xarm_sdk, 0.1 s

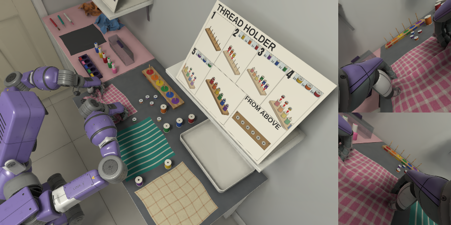R 614 40 16, 5 0 -100, 100 -1 5, 23, tips 15 28 125, 21 66 126, 4 66 125, -12 66 122. L 610 231 15, 4 0 -100, -100 1 -4, 18, tips 15 -31 124, 21 -63 125, 4 -64 125, -12 -62 122. Base. Camera 374 -664 1081, 35 44 -83, 78 -63 0
right.set_servo_cartesian([613.5, 40.0, 16.3, 177.2, -0.1, 89.6])
right.set_gripper_position(200)
right.move_thumb(14.8, 28.2, 124.7)
right.move_index(20.8, 65.7, 125.5)
right.move_middle(4.0, 65.7, 125.4)
right.move_ring(-12.1, 65.5, 122.0)
left.set_servo_cartesian([610.2, 231.5, 15.1, -177.7, 0.1, -90.5])
left.set_gripper_position(157)
left.move_thumb(15.2, -31.0, 123.7)
left.move_index(21.1, -63.2, 125.1)
left.move_middle(3.8, -64.2, 125.0)
left.move_ring(-12.4, -61.8, 122.0)
base.move(0.0, 0.0, 0.0)

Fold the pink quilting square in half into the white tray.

right.set_servo_cartesian([613.5, 40.0, 13.3, 177.3, 0.1, 89.7])
right.set_gripper_position(209)
right.move_thumb(14.8, 29.2, 124.7)
right.move_index(20.8, 63.7, 125.5)
right.move_middle(4.0, 64.7, 125.4)
right.move_ring(-12.1, 61.5, 122.0)
left.set_servo_cartesian([611.6, 231.6, 13.1, -177.7, 0.1, -90.5])
left.set_gripper_position(85)
left.move_thumb(16.2, -38.0, 121.7)
left.move_index(21.1, -59.2, 124.1)
left.move_middle(3.8, -62.2, 124.0)
left.move_ring(-12.4, -58.7, 122.0)
base.move(0.2, 0.0, 0.0)
